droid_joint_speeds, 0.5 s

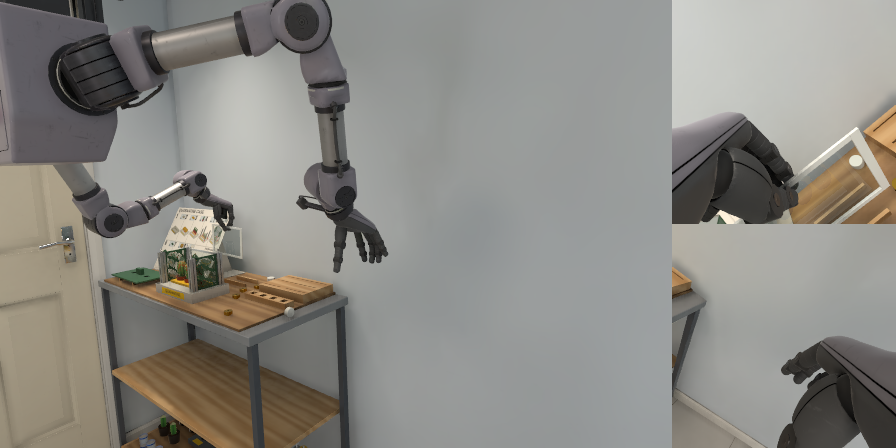R joints -65 130 103 -25 -22 153, 487 -387 218, 0 0 -100, 100 0 0, 96, tips 15 -12 123, 26 105 124, 5 106 125, -16 106 122, -40 102 103. L joints 22 10 91 13 -68 -4, 623 325 232, 14 0 -99, -99 8 -14, 0, tips 15 -41 124, 21 -53 125, 5 -53 124, -12 -43 56, -28 -40 50. Torso joints 638. Base. Camera -273 -1007 453, 74 65 -14, 66 -75 -4

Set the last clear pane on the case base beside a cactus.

[0.00, 0.00, 0.00, 0.00, 0.00, -0.01, 0.00, 0.000, 0.000, 0.000, 0.000, 0.000, 0.000, 0.000, 0.000, 0.000, 0.000, 0.000, 0.000, 0.000, 0.000, 0.000, -0.30, 0.31, 0.73, 0.23, -0.35, 0.28, 1.00, 0.000, 0.000, 0.000, 0.000, 0.000, 0.000, 0.000, 0.000, 0.000, 0.000, 0.000, 0.000, 0.000, 0.000, 0.000, 0.000, 0.000, 0.000, 0.000]
